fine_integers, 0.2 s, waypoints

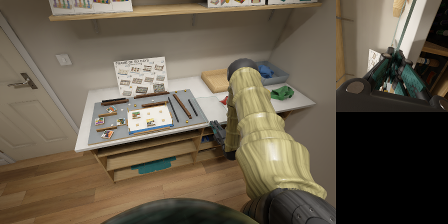R 613 -599 883, 98 -19 2, 3 8 -100, 4. Base. Head -24 44. Camera 126 -35 1651, 66 -29 -70, -41 -91 0
61300,-59893,88323,-10353,13652,-12972,390,0,0,0,-4180,7712

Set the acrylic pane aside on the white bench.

61754,-60280,88096,-10297,13499,-13087,28,1,0,2,-4157,7712
